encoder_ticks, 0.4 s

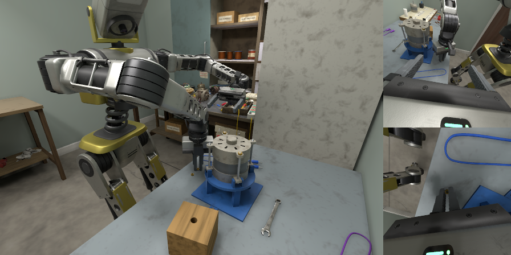R joints 91 8 -120 101 -96 61 -22, 349 2 12, 0 0 -100, 90 44 0, 9. L joints 81 72 -97 100 -22 69 -99, 374 194 198, -18 -92 -35, -98 19 0, 110. Torso joints 417. Base. Camera 592 -540 426, -41 83 -39, 90 43 -2
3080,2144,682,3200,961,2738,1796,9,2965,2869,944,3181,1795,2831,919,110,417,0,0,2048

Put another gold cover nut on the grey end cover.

3124,2160,712,3233,1001,2766,1696,0,2965,2869,944,3181,1795,2831,919,110,417,0,0,2048
